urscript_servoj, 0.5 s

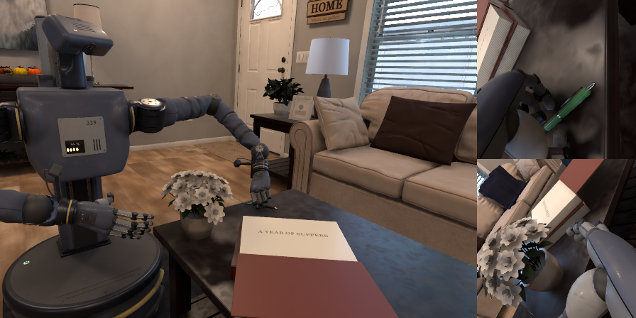R joints 86 41 -124 129 126 25 34, 350 67 129, -35 92 -17, 94 33 -13, 96, tips 15 -36 106, 21 129 108, 4 130 108, -13 131 104, -31 124 84. L joints 73 109 -105 99 140 -37 -106, 332 552 -3, 24 17 -96, -58 82 0, 17, tips 17 -25 106, 17 -69 107, 6 -44 74, -10 -40 66, -22 -39 60. Torso joints 293. Camera 1105 -159 484, -76 58 -27, 60 80 4
servoj([1.5056, 0.7075, -2.1637, 2.2601, 2.2004, 0.4437, 0.5975]) # right
rq_move(0) # right
set_thumb([0.015, -0.036, 0.106]) # right
set_index([0.021, 0.129, 0.108]) # right
set_middle([0.004, 0.130, 0.108]) # right
set_ring([-0.013, 0.131, 0.104]) # right
set_little([-0.031, 0.124, 0.084]) # right
servoj([1.2742, 1.9081, -1.8395, 1.7312, 2.4349, -0.6535, -1.8505]) # left
rq_move(211) # left
set_thumb([0.017, -0.025, 0.106]) # left
set_index([0.017, -0.069, 0.107]) # left
set_middle([0.006, -0.044, 0.074]) # left
set_ring([-0.010, -0.040, 0.066]) # left
set_little([-0.022, -0.039, 0.060]) # left
set_torso([0.293])

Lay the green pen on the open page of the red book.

servoj([1.5071, 0.7060, -2.1641, 2.2600, 2.2033, 0.4442, 0.5966]) # right
set_middle([0.004, 0.131, 0.108]) # right
set_little([-0.031, 0.125, 0.083]) # right
servoj([1.2737, 1.9072, -1.8432, 1.7305, 2.4342, -0.6525, -1.8525]) # left
rq_move(233) # left
set_thumb([0.018, -0.030, 0.106]) # left
set_index([0.017, -0.062, 0.108]) # left
set_middle([0.006, -0.043, 0.074]) # left
set_little([-0.021, -0.039, 0.060]) # left
